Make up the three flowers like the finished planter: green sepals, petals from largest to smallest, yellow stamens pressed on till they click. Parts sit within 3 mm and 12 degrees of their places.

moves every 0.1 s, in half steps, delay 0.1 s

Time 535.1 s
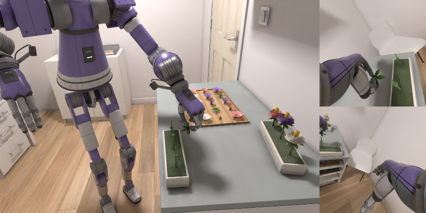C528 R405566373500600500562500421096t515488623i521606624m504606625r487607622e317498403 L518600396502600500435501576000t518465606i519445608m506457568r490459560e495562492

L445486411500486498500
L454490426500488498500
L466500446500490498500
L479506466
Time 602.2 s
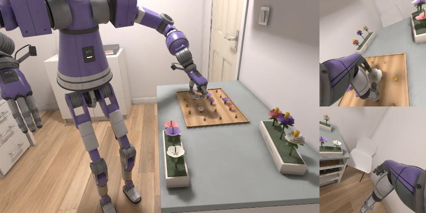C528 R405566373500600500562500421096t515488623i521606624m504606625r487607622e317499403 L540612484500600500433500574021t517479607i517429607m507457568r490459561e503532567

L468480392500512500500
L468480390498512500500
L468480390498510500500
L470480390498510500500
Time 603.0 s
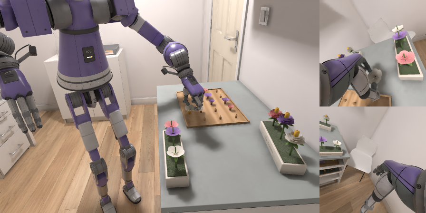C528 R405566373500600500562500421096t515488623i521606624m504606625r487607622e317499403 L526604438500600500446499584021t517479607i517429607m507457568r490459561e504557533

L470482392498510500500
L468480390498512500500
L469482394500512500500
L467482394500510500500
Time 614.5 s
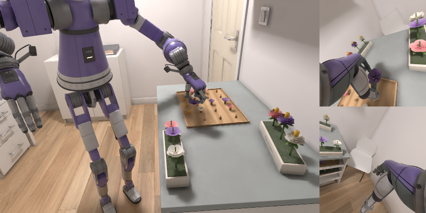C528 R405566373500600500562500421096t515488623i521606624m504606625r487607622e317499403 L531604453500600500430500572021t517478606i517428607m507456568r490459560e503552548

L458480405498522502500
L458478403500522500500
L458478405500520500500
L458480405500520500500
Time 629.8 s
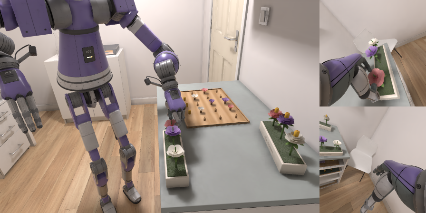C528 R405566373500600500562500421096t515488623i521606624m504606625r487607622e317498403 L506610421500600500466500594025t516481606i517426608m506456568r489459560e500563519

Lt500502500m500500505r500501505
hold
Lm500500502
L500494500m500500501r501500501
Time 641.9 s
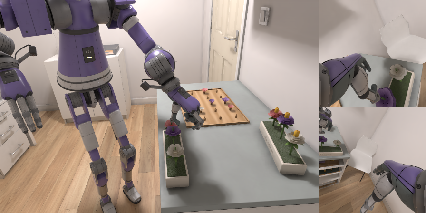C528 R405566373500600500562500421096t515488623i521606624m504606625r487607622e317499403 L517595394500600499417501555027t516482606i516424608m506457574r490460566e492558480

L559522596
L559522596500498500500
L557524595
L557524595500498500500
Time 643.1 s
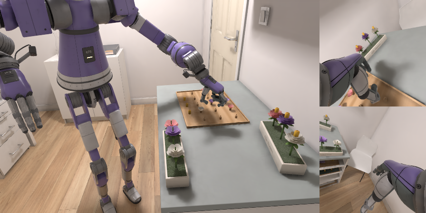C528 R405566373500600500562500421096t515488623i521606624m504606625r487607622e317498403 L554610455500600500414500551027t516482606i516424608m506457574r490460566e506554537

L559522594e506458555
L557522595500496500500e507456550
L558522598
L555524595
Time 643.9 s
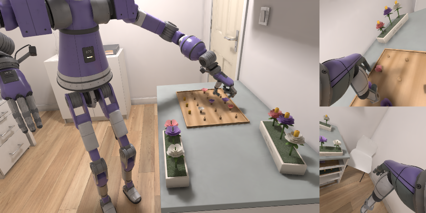C528 R405566373500600500562500421096t515488623i521606624m504606625r487607622e317498403 L578620495500600500413500549027t516482606i516424608m506457574r490460566e508540554

L521522537
L511516518
L503510505
hold
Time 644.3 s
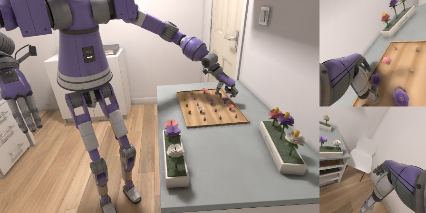C528 R405566373500600500562500421096t515488623i521606624m504606625r487607622e317498403 L582623502500600499412500548027t516482606i516424608m506457574r490460566e509540553

hold
hold
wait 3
L502512500
L504522501
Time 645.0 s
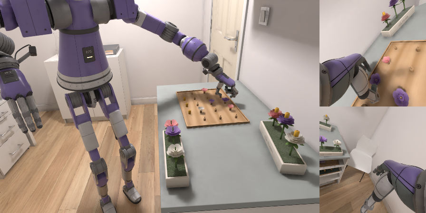C528 R405566373500600500562500421096t515488623i521606624m504606625r487607622e317498403 L582624502500600500412500548027t516482606i516424608m506457574r490460566e508540553

L502522500
L502514498
L500508500
hold
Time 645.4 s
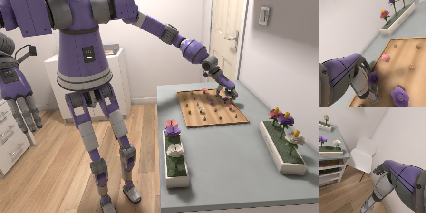C528 R405566373500600500562500421096t515488623i521606624m504606625r487607622e317498403 L583628502500600500412500548027t516482606i516424608m506457574r490460566e508543551

L500500500
Lt501497500i501503500
Lt501495500i501505500
Li501505500
Li500505500
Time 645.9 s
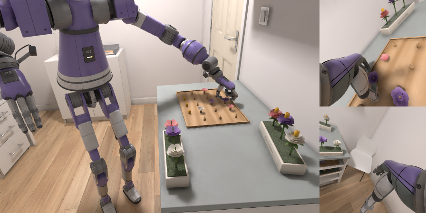C528 R405566373500600500562500421096t515488623i521606624m504606625r487607622e317498403 L583628502500600500412500548023t516480607i517427608m506457574r490460566e508543550

Lt500501500i500501500
Lt500499499i500503498m500500498r500500498
L500498500m500500497r500500497
L500488500t500496499i500503499m500500497r500500497
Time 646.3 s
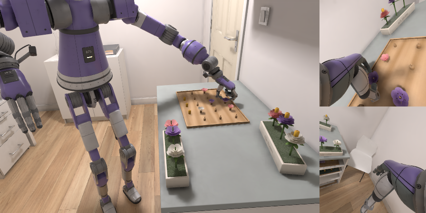C528 R405566373500600500562500421096t515488623i521606624m504606625r487607622e317498403 L583628502500600500412500548022t516480607i517429608m506457573r490460565e508543551

L498476498m500500497r500500497
L488462484i500503500m500500497r500500497
L475452466m500500497
L458454443m500500497r500499498
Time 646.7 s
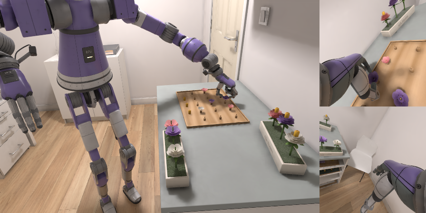C528 R405566373500600500562500421096t515488623i521606624m504606625r487607622e317498403 L582623501500600500412500548020t516478606i517429608m506456569r490460561e508540553

L442462425500502502500
L436470414
L436476412500502500500
L434478411500504500500
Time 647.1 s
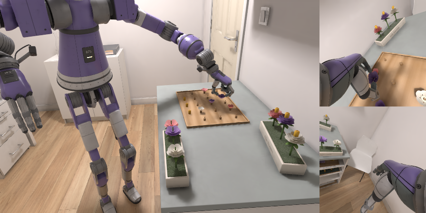C528 R405566373500600500562500421096t515488623i521606624m504606625r487607622e317498403 L571615486500600500413500549020t517478606i517429608m506456566r490459559e508540555

L436476412
L436478414e500532462
L434478411500502500500
L433476409500504500500
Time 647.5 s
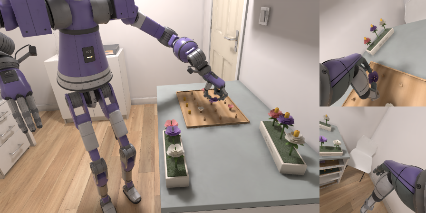C528 R405566373500600500562500421096t515488623i521606624m504606625r487607622e317498403 L557610468500600500413500550020t517478606i517429608m506456566r490459559e507547549

L434476411
L434476411500504502500
L433478409
L434478411500502500500
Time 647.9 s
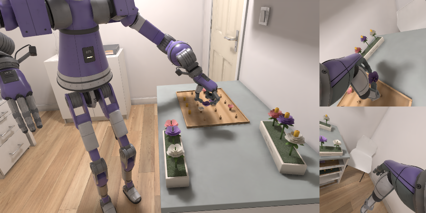C528 R405566373500600500562500421096t515488623i521606624m504606625r487607622e317498403 L543605449500600500415500552020t517478606i517429608m506456566r490459559e505555536

L434476411500502500500
L434476411
L436478412500502500500e485514413
L436478412500504500500e483508412
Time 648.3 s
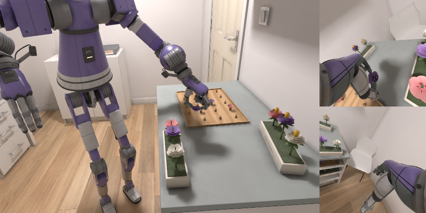C528 R405566373500600500562500421096t515488623i521606624m504606625r487607622e317498403 L528600430500600500415500553020t517478606i517429608m506456566r490459559e502562518

L434476411e477506410
L434478413500502500500e473502409
L436478416
L444486425498502500500
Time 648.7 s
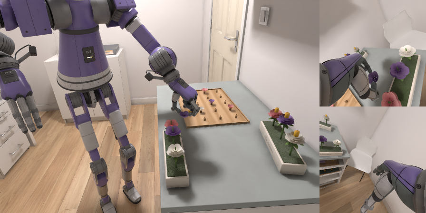C528 R405566373500600500562500421096t515488623i521606624m504606625r487607622e317499403 L515595411500600500416500555020t517478606i517429608m506456566r490459559e497563499

L458496443
L475504466500502500500
L488508484
hold
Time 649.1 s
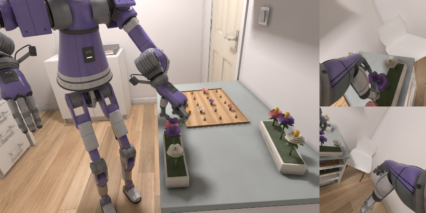C528 R405566373500600500562500421096t515488623i521606624m504606625r487607622e317499403 L505594399500600500417500556020t517478606i517429608m506456566r490459559e491562486

hold
hold
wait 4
L500502500
L500506500
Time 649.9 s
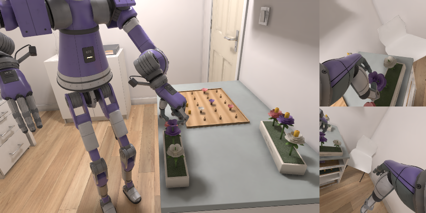C528 R405566373500600500562500421096t515488623i521606624m504606625r487607622e317499403 L505594398500600500417500556020t517478606i517429608m506456566r490459559e491562486

L498508500
L498510500
L500510500
L500512500
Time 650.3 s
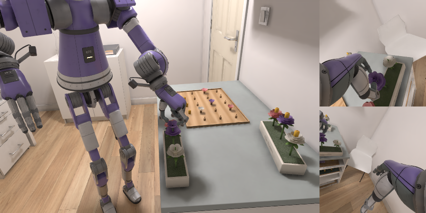C528 R405566373500600500562500421096t515488623i521606624m504606625r487607622e317499403 L504596398500600500417500556020t517478606i517429608m506456566r490459559e490563486

L500512500
L500512500
L500512500
L500512500
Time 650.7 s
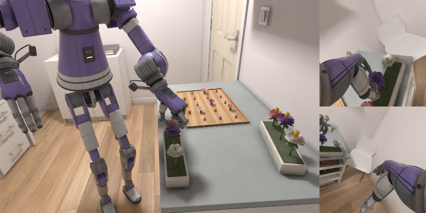C528 R405566373500600500562500421096t515488623i521606624m504606625r487607622e317499403 L505598398500600500417500556020t517478606i517429608m506456566r490459559e490563487

L500510500
hold
hold
hold
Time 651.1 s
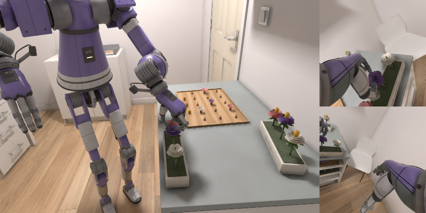C528 R405566373500600500562500421096t515488623i521606624m504606625r487607622e317499403 L505600398500600500417500556020t517478606i517429608m506456566r490459559e489564487

Lt500499500i501503499
Lt500499500i500501500
Lt500501500i500499500
Lt500502500i500498500
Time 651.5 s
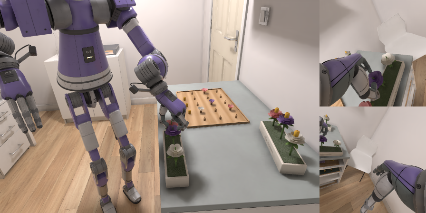C528 R405566373500600500562500421096t515488623i521606624m504606625r487607622e317499403 L505600398500600500417500556020t517478607i517429608m506456566r490459559e489564487

Lt500503500i500497500
Lt499504500i499495500m500500502r500500501
Lm500500505r500501504
Lt500501500m500500506r500501505
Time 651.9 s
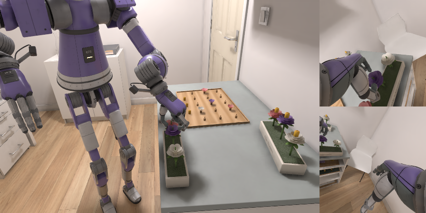C528 R405566373500600500562500421096t515488623i521606624m504606625r487607622e317499403 L505600398500600500417500556024t516481607i517426608m506457567r490459560e489564487

L500496500m500500505r500501504
L502480502r500500503
L506468513500498500500i500501500m500500502
L516472541500494500500
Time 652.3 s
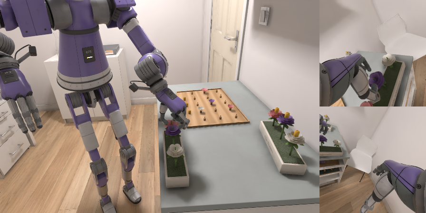C528 R405566373500600500562500421096t515488623i521606624m504606625r487607622e317499403 L505599398500600500417500556027t516482607i516424608m506457573r490460565e490564487

L526484569500492500500e528504557
L533500588500490500500
L538512597500488500500
L540520601500488500500
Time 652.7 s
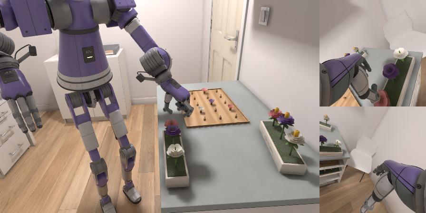C528 R405566373500600500562500421096t515488623i521606624m504606625r487607622e317499403 L511595413500600499414500551026t516482607i516424608m506457574r490460566e495564497

L540520601502488500500
L540520601502488500500
L540520599500488500500e514486595
L540522601500488500500e514478597
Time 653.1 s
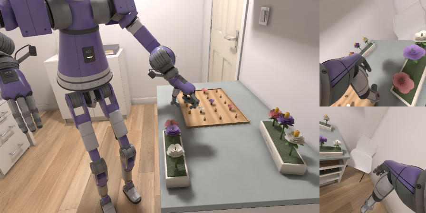C528 R405566373500600500562500421096t515488623i521606624m504606625r487607622e317499403 L519599435500600500410500543026t516482607i516424608m506457574r490460566e497566518

L540522601502488500500
L538522599502488500500
L538520597500488500500
L538520599500488500500
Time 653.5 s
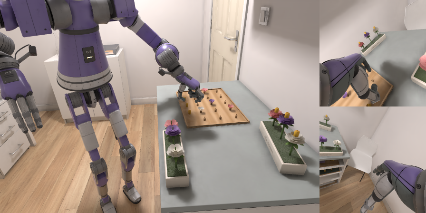C528 R405566373500600500562500421096t515488623i521606624m504606625r487607622e317499403 L526603453500600500407500536026t516482607i516424608m506457574r490460566e500560538

L540520599500488500500
L540522601500488500500e505438578
L538520599500488500500e504434567
L538520599502488500500e501432561
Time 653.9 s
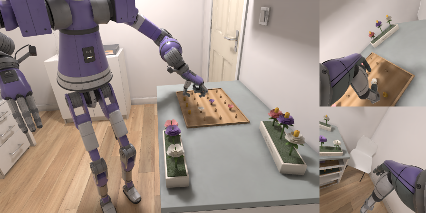C528 R405566373500600500562500421096t515488623i521606624m504606625r487607622e317499403 L536608477500600499404500526026t516482607i516424608m506457574r490460566e500549556

L540520601502486500500e500432553
L540522601500486500500
L540522601500488500500
L540520601500488500500
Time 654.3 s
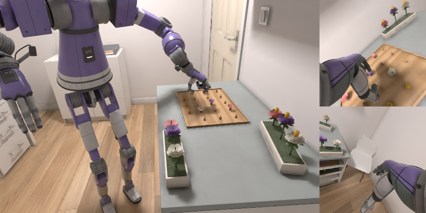C528 R405566373500600500562500421096t515488623i521606624m504606625r487607622e317499403 L544613498500600499401500517026t516482607i516424608m506457574r490460566e500535568

L537520603502488500500
L538520601502488500500
L538522601502488498500
L538524599500488498500
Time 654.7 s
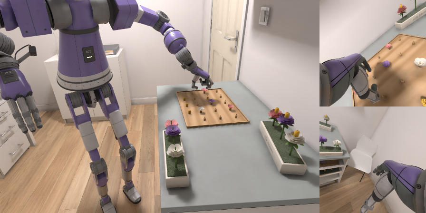C528 R405566373500600500562500421096t515488623i521606624m504606625r487607622e317499403 L553617519499600499400499509026t516482607i516424608m506457574r490460566e496527575

L536524596500488500500e483492516
L529524577500490500500e495496505
L520522554502492500500
L512520530
